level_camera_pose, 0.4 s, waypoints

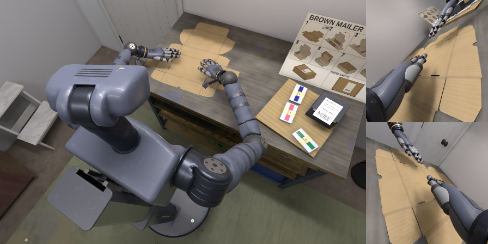R 46 894 673, -17 96 21, -32 -25 91, 28, tips 55 104 74, 27 141 100, 4 154 102, -18 145 97, -39 121 88. L -201 918 818, 34 94 -2, -92 33 -19, 30, tips 55 -104 74, 27 -144 97, 4 -153 102, -18 -145 97, -39 -120 89. Base. Camera 1722, -10 90 42, 99 11 0
R511723418483596521468475591028t500500500i500500500m500500500r500500500l500500500 L450730454534594498408533481030t500500500i500500500m500500500r500500500l500500500 B500500500

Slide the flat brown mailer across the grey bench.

R503730426475594524447466578028i500502497m500499500l500502497 L451731456535594498407534484030t500500501m501500500l499497497
